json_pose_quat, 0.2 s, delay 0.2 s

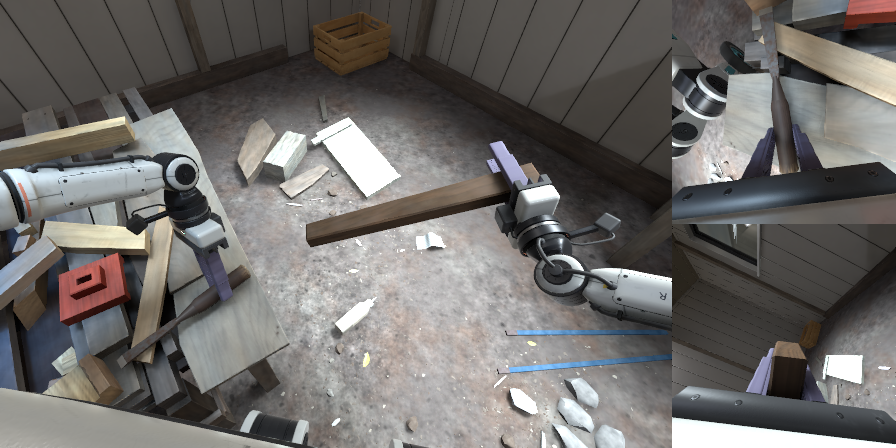R 661 -203 644, 97 23 0, 7 -27 -96, 30. L 403 301 434, -34 -18 -92, 48 81 -34, 32. Base. Head 10 52. Camera 144 12 1043, 61 11 -79, 17 -99 0
{"right": {"position": [0.661, -0.203, 0.644], "rotation": [0.490, -0.609, 0.356, -0.511], "gripper": 0.030}, "left": {"position": [0.403, 0.301, 0.434], "rotation": [0.141, -0.279, -0.940, 0.139], "gripper": 0.032}, "base": [0.000, 0.000, 0.000], "head": [0.172, 0.907]}

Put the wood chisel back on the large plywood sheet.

{"right": {"rotation": [0.493, -0.608, 0.364, -0.504], "gripper": 0.001}, "left": {"position": [0.401, 0.301, 0.430], "rotation": [0.145, -0.278, -0.939, 0.141], "gripper": 0.044}}
